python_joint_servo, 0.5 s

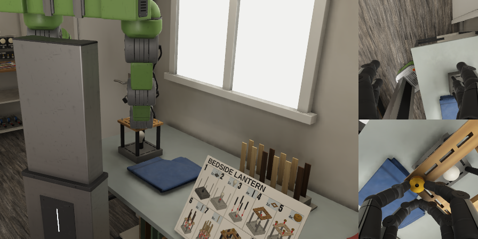R joints -26 9 18 91 108 162 114, 460 -15 204, 0 0 -100, 94 34 0, 19, tips 18 -19 146, 18 16 145, -18 5 146, -18 -4 146. L joints 30 -4 83 38 107 163 -144, 469 422 341, 0 -1 -100, 75 -66 0, 126, tips 18 74 147, 18 -74 147, -18 -74 147, -18 74 147. Torso joints 842. Base. Camera -1012 -714 826, 89 30 -34, 34 -94 4
right.servo_j([-0.446, 0.152, 0.315, 1.583, 1.879, 2.827, 1.983])
right.gripper.move(0.019)
right.move_thumb(0.018, -0.019, 0.146)
right.move_index(0.018, 0.016, 0.145)
right.move_middle(-0.018, 0.005, 0.146)
right.move_ring(-0.018, -0.004, 0.146)
left.servo_j([0.526, -0.064, 1.447, 0.668, 1.873, 2.838, -2.517])
left.gripper.move(0.126)
left.move_thumb(0.018, 0.074, 0.147)
left.move_index(0.018, -0.074, 0.147)
left.move_middle(-0.018, -0.074, 0.147)
left.move_ring(-0.018, 0.074, 0.147)
torso.move(0.842)
base.move(0.000, 0.000, 0.000)

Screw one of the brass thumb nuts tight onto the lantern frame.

right.servo_j([-0.443, 0.158, 0.304, 1.590, 1.867, 2.838, 2.041])
right.gripper.move(0.005)
right.move_thumb(0.019, 0.008, 0.132)
right.move_index(0.016, -0.018, 0.125)
right.move_middle(-0.018, -0.030, 0.120)
right.move_ring(-0.018, 0.031, 0.120)
left.servo_j([0.525, -0.062, 1.445, 0.668, 1.873, 2.838, -2.516])
